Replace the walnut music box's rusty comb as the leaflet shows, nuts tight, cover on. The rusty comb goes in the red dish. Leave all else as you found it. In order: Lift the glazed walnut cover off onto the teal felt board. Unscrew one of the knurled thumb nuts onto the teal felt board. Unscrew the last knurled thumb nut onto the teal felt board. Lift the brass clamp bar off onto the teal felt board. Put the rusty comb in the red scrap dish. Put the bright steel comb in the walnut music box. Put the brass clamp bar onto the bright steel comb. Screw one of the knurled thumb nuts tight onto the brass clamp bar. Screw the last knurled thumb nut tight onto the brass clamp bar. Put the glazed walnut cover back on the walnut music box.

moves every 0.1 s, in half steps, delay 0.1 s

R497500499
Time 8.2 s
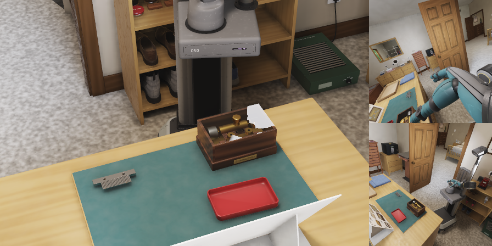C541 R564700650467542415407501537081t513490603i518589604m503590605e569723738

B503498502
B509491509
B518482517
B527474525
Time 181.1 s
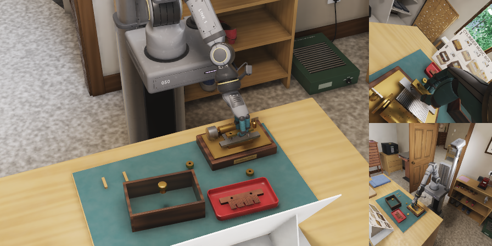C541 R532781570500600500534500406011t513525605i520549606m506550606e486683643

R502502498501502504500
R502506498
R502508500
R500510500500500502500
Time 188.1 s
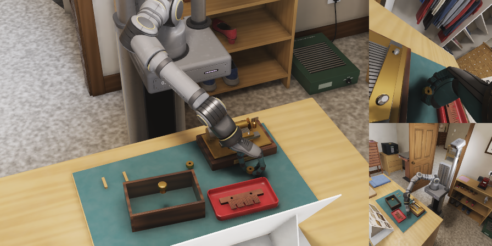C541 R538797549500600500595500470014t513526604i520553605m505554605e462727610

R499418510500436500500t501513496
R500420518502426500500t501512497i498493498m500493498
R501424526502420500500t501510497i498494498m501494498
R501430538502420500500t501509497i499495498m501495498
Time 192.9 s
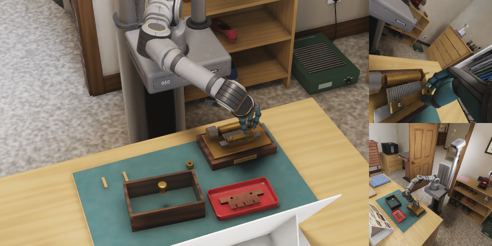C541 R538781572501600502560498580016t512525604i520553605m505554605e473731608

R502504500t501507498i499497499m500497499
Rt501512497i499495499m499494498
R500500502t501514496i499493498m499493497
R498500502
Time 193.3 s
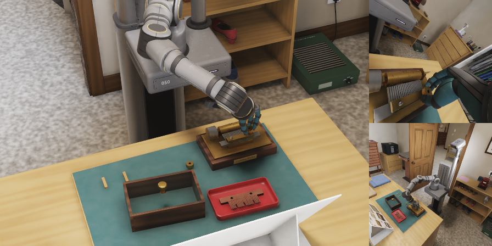C541 R538782572501600502560498580015t513526604i520553605m505554605e473732608

Rt501512497
R498500500t501510497i499494498m500494498
R498500500t501509497i499495498m500495498
R498500498t501508498i499496499m500496499
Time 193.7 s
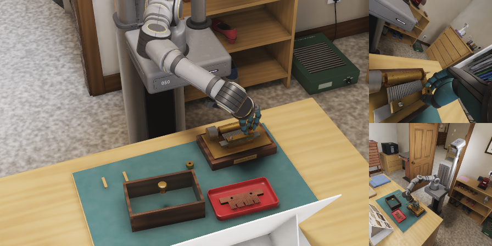C541 R538782572501600502560498580014t513526604i520553605m505554605e473732608

Rt501507498i499497499m500497499
R500502498m500496499
R500502500i499496499
hold
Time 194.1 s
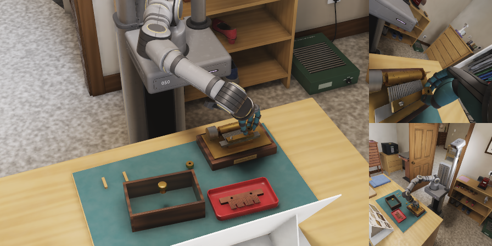C541 R538782572501600502560498580015t513526604i520553605m505554605e473732608

R500502500t501508498
hold
hold
Rt500506498
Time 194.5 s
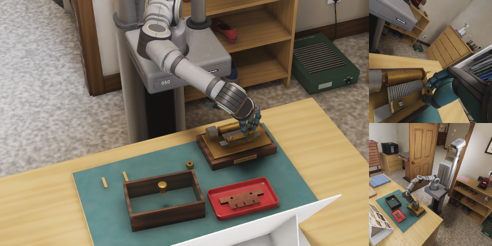C541 R538783572501600502560498580015t513526604i520554605m505554605e473732608

Rt500506499
Rm500496498
hold
R498500500500504500500t500505499i499497499
R500500500498522502500t500504499m500497499
R500500500495548507500t500503499i500498499m501498499
R500498500493584509500e418460521
R500498500491614511500
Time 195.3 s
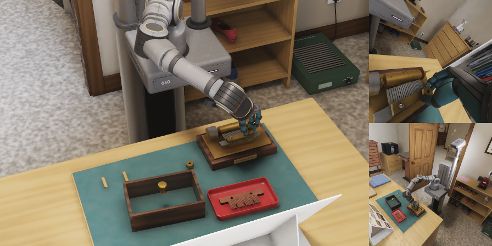C541 R538783572500600501567500574016t513525605i520554605m505554605e470731608

R500498500494634513500t501507498i499496499m500496499
R500500500496642513500t501511497i499493499m499494498
R500500500499640510500t501512496i498493498m499493497
R500500500501634508500m499494498e524374563
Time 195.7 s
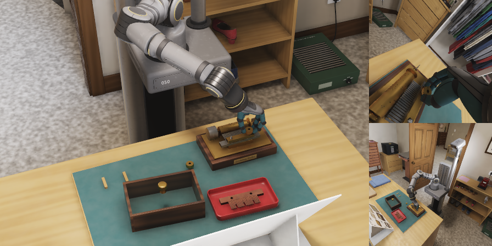C541 R538783572491600499598509519015t513526604i520554605m506554605e458719614

R498500498501624506500t501510497i499495498
R498500498501616504500m500496499
R496500499500608502500t501511497m500495499
R496498499500602500500t502512497i499495499
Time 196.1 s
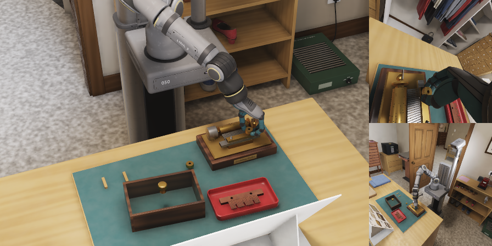C541 R538783573488599507587514453015t512526604i520553605m505553605e464700624

R496498499500598500500t502513496m500494498
R496498499500594500500i499494499
R496498499498596500500t502510497i499494499m500495498
R496498499498598500500t502509498i499495499e573486533
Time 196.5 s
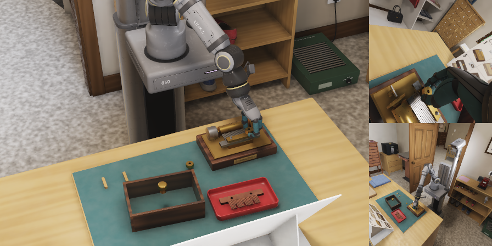C541 R538783573494599513545514412015t513526604i520553605m505554605e483688635

R496498499498604502500t501507498i499496499m500496499
R496498499498610502500t501506499m500497500
R496498501498618502500t500505499i499497499m500498500
R496498501498626502500t500504499i499498499
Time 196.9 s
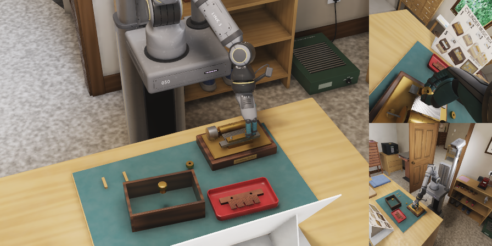C541 R538783572501599514500514401015t513525604i520553605m506554605e490687638

R496500501500636502500t500503499m500499500
R498500500500642502500i499499500
R498500502500646502500t500503499
R498500502500650502500e551570455
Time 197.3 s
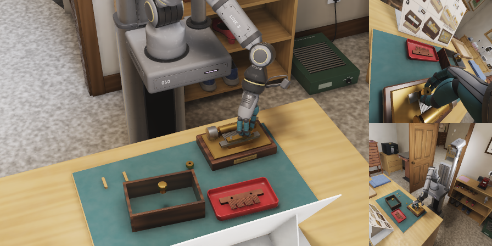C541 R538783572509599511435514425017t513524605i520553605m506554606e500692635

R498500502500652502500t502504499i500499500
R498500502500654502500
R498500502500654502500
R500500502500650502500m500499499
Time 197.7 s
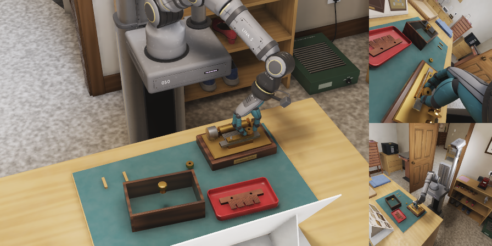C541 R538783572514599499401514506017t512524605i520553605m506554606e508706627

R500500502502628502500t502505499
R498500502502602502500m500498499e509550477
R500500500502568500500t502507498i500497499m500497499
Re508516499
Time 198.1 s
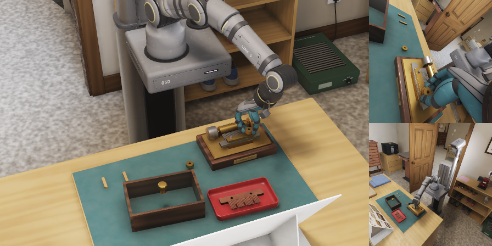C541 R538783572510599492423513563017t513524604i520554605m506554605e510714622

Rt501503500i500499500m500499500
Rt500499500i500501500m500501500
R498498498t500498500i500502500m500502500
Rt500498500i499502500m500502500
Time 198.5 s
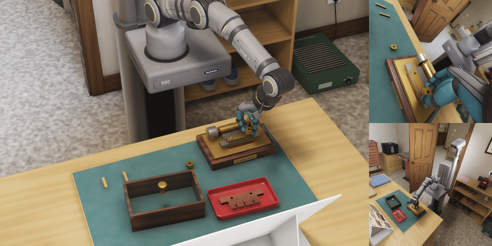C541 R538783572508599491434512574017t513524605i520554605m506555606e511716622

Rt500497500i499503500m500503500
Rt500495500i500505500m500505500
Rt500496500m500504500
hold
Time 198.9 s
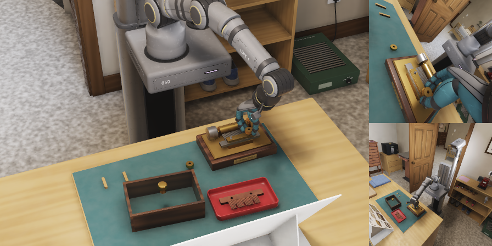C541 R538783572508599491434512574026t512520605i520558605m506559605e511716622

hold
hold
R498498500500482500500
R498498500500458498500
R498496500498420498500
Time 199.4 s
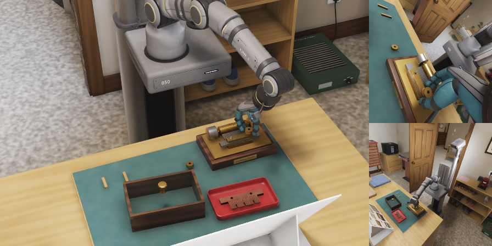C541 R538783572509599491431512572029t512519604i520560605m506560606e511716622

R498494498498386498500
R498494498500362500500
R500494498500350500500
R500496500500346500500
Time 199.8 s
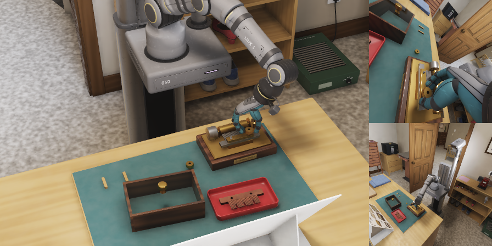C541 R538782572514599497403514521029t512519604i520560605m506560606e512708627

R500496500500344500500
R500498500500344500500
R500498500500342500500
R500498502500344500500
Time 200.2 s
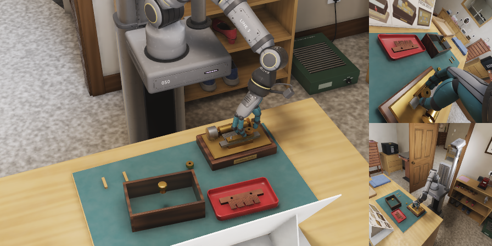C541 R538782572512599509419514443029t512519604i520560605m506560606e507696636

R500498502500344498500
R500498502500344498500e423462510
R500498502500344498500
R500498500500344498500
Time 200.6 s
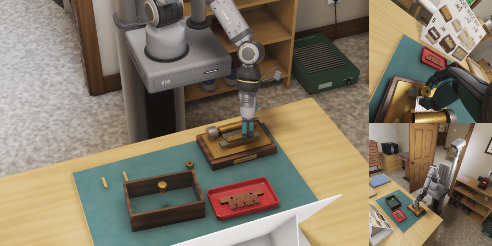C541 R538782573501599516489516402029t512519604i520560605m506560606e497688641

R500498498500344498500
R499498496500344498500
R501494494499344496500
R501488494499344492500e363606403
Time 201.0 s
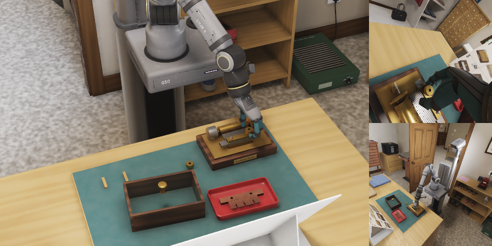C541 R538783574487598512566518427029t512519604i520560605m506561606e482688634

R501486494501346492500e389626407
R497486492503346492500
R495490495503346494500
R496496497503344496500
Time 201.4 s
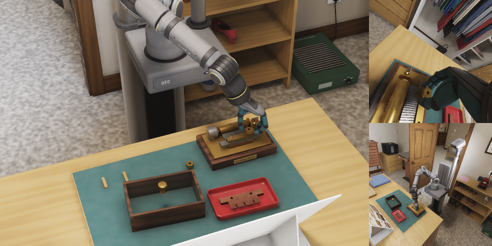C541 R538782573483599500599517500029t512519604i520560605m506561606e464705620

R496502501504344498500
R496504501502344500500
R496504502502344500500
R496504502502344500500
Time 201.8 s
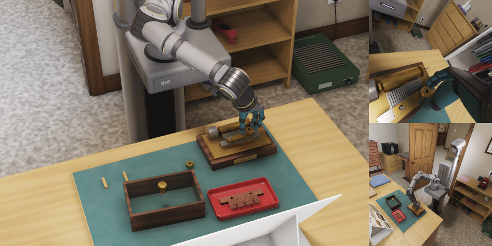C541 R538782572490599487566516573029t512519604i520560605m506561606e470720611

R497504504502344502500t500503500i500498500m500498500
R496502502502362502500t500506500i500495500m500494500
R496500502502386502500i500495500
R498498502502424502500t500505500i500495500m500495500
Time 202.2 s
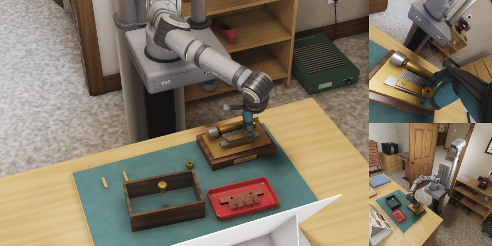C541 R538783572503599484487516598021t513523605i520556605m506557606e488727609

Rt501508498i499496499m499496498
R498498500500482502500t502519493i499491497m499491496
Rt502516494i499493497m499493496
Rt501516494
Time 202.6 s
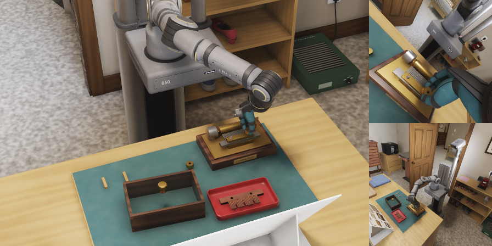C541 R538783572505599486469515594015t513526604i520553605m505554605e491727610

Rt501518494i499493498m500493497
R498498502500502500500t502523490i498490497m500490496
R498496502500520500500t502524490e489504495
R500496502498544500500i498488496m500489496
R500496502498582500500t502522491i499489496m500490496
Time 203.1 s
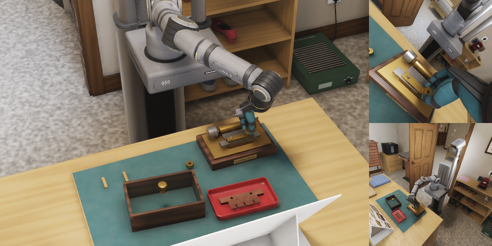C541 R538783572505599485470515594014t513527604i520553605m505553604e491727610

R500496502498614500500t502520493i499490497m500491497
R500496500500638500500t502517494i499493498m500492497
R500496500500650500500t501514495i498494498m500494498e398468505
R502498500502656498500t501511497i498496499m500495499
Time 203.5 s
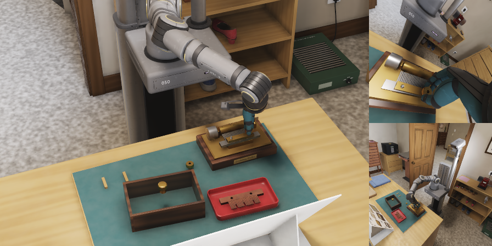C541 R538783572494599484530517594014t512526604i521553605m505554605e478724609

R502496498500656498500t501509498m500496499
R500498498499654496500t501508498i499496499
R500498498499652496500t501508498
R500498498499648496500t501507498i499497499m500497499
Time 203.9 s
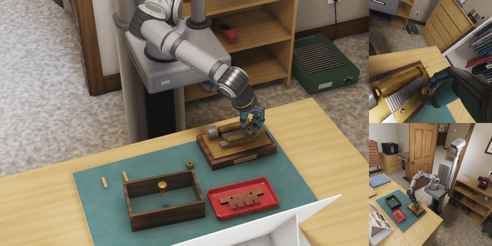C541 R538783572485598491585518550016t512526604i520554605m505555605e467717612

R498498496499642496500t501506498
R498498496499632496500
R498500496500624498500t501507498m500496499
R498498498500614498500t501511497i500495499m500494498
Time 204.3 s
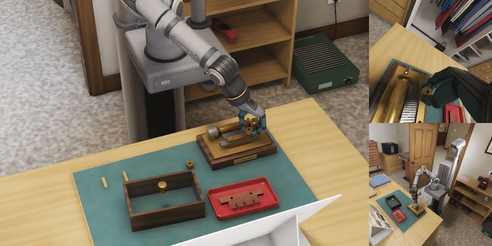C541 R538783573483599503596517477016t512525604i520554605m505555605e465702621

R496498499500606498500t501515495i499493498m500493497e583432566
R496498499500600498500t502516495m499492497
R496496499500598498500t502514495
R496496499498596500500t502513496m499493497
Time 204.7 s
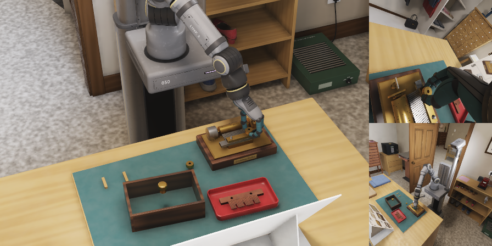C541 R538783573489599513562517423015t512527604i520554605m505554605e481689634

R496496499498598500500
R496496499498602500500
R496496499498606500500e561504520
R496496499498614502500
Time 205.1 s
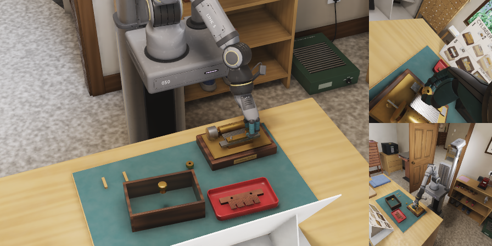C541 R538783573498599516515517403015t513527604i520554605m505554605e492687640

R496498499498622502500
R496498499498632502500
R494498501498640502500
R494498501498646502500
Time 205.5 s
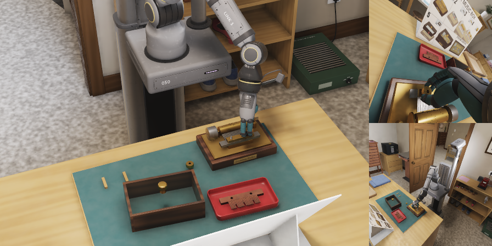C541 R538783573507599515460517410015t513526604i520554605m505554605e499689639

R494498503498650502500
R496498502500654500500t500513495m501495498
R496498502500654500500t500513496m501495499e536574449
R497498504500656500500i499495499m500496499
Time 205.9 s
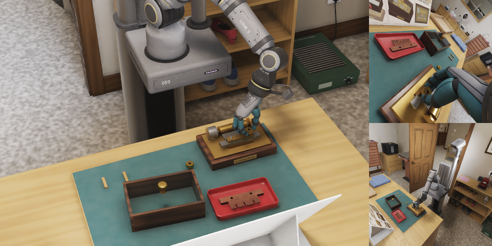C541 R538783572515599505408516465015t513526604i520553605m505553604e508698635

R499498504500654500500
R499498504502638500500t501512496
R499498504502612500500t501511497i499496499
R498498502502576500500t501509498m500496499
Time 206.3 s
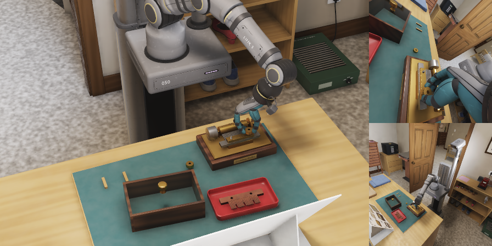C541 R538783572513599491415516551015t511526604i520553605m505554605e511711626

Rt501508498i500497499m500497499
Rt501504499i500499499m500499499
Rt500500499i500501500m500501500
Rt500499500m500501500
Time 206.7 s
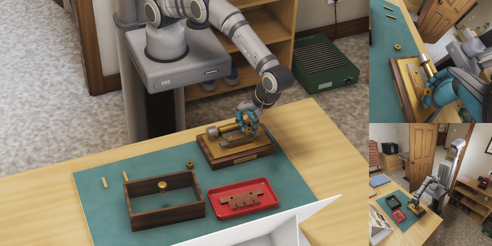C541 R538783572511599489431516570017t511525604i520553605m505554605e511713624

Rt500499500i500502500m500502500
Rt500498500i500503500m500503500
Rt500496500i500505500m500505500
Rt501495500
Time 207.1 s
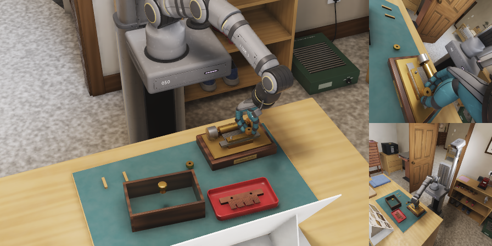C541 R538783572511599489431516570021t511522604i520556605m505557605e511713624

Rt501497500i500503500
hold
hold
R498498500500480500500
R498496500500454500500
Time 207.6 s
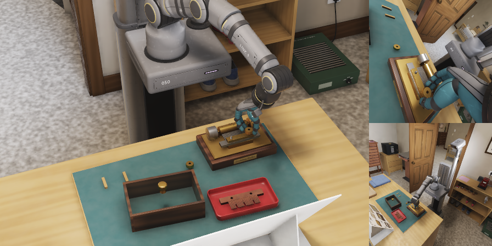C541 R538783572511599489430516569028t512519604i520560605m505560605e511713624

R498494498500414500500
R500494498500380500500
R500496498500354500500e488430546
R500496498500340502500
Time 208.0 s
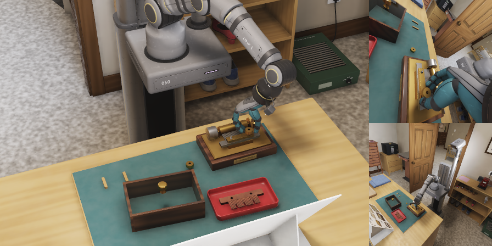C541 R538782572515599495407516533028t512519604i520560605m505560605e511709627

R500496498500334502500
R500496500500332502500
R500498500500332502500
R500498500500334502500
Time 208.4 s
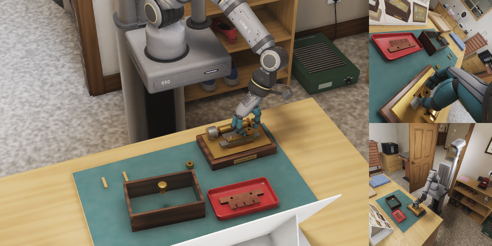C541 R538782572512599510422516440028t512519604i520560605m505560605e505694637

R500498502500334500500
R500498502500334500500
R500498502500334500500e415474497
R500500500498338498500
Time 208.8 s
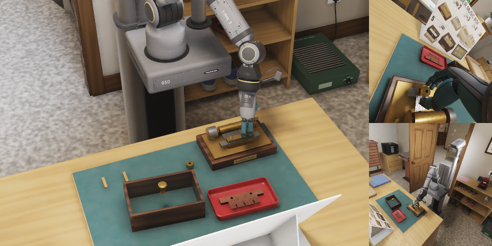C541 R538782573501599517487517402028t512519604i520560605m505560605e497688640

R500500498498340498500
R499498496499342496500
R501494496499340496500e353576404
R501488494501338494500
